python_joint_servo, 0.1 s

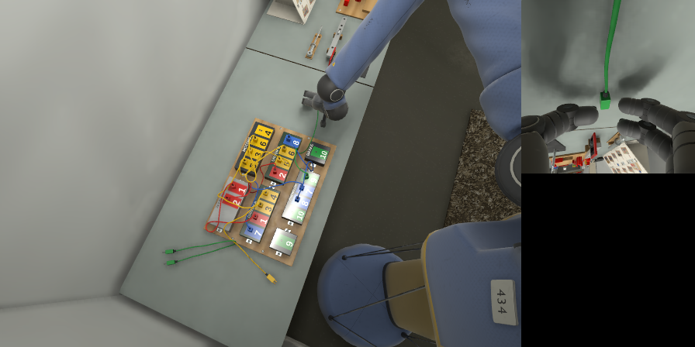R joints 39 90 -95 115 -48 -59 127, 299 -796 882, 5 -63 -78, 96 -18 21, 24, tips 0 -24 159, 15 22 160, -15 23 160. Torso joints 937. Base. Camera 507 -107 2005, 4 -32 -95, -100 3 -5
arm.servo_j([0.672, 1.575, -1.659, 2.009, -0.834, -1.030, 2.214])
arm.gripper.move(0.024)
arm.move_thumb(0.000, -0.024, 0.159)
arm.move_index(0.015, 0.022, 0.160)
arm.move_middle(-0.015, 0.023, 0.160)
torso.move(0.937)
base.move(0.000, 0.000, 0.000)

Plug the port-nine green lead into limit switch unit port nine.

arm.servo_j([0.663, 1.569, -1.665, 1.999, -0.792, -1.032, 2.175])
arm.move_index(0.015, 0.023, 0.161)
arm.move_middle(-0.015, 0.024, 0.159)
